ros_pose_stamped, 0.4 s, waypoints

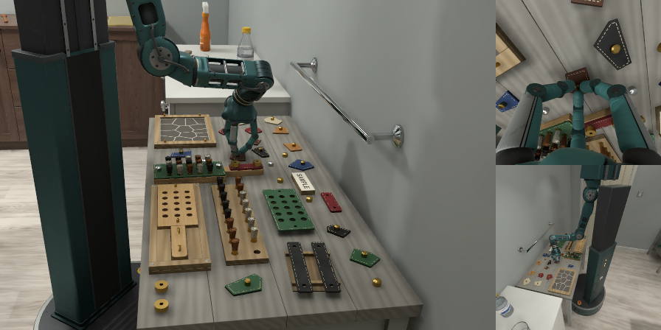R 238 254 26, 0 0 -100, 94 -34 0, 9, tips 0 -15 151, 10 6 150, -10 6 150. Base. Camera 821 -853 576, -40 81 -43, 89 46 5
pose: {position: {x: 0.2382, y: 0.2541, z: 0.0258}, orientation: {x: -0.819, y: -0.574, z: 0.001, w: 0.000}}
gripper: {position: 0.0091}
thumb: {thumb_x: 0.0000, thumb_y: -0.0151, thumb_z: 0.1505}
index: {index_x: 0.0104, index_y: 0.0060, index_z: 0.1496}
middle: {middle_x: -0.0098, middle_y: 0.0057, middle_z: 0.1497}
base: {forward: 0.0000, left: 0.0000, turn_left: 0.000}

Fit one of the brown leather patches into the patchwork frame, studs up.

pose: {position: {x: 0.2380, y: 0.2541, z: 0.0209}, orientation: {x: -0.819, y: -0.574, z: -0.001, w: 0.001}}
gripper: {position: 0.0206}
thumb: {thumb_x: 0.0000, thumb_y: -0.0189, thumb_z: 0.1524}
index: {index_x: 0.0164, index_y: 0.0093, index_z: 0.1522}
middle: {middle_x: -0.0158, middle_y: 0.0089, middle_z: 0.1523}
base: {forward: 0.0000, left: 0.0000, turn_left: -0.001}
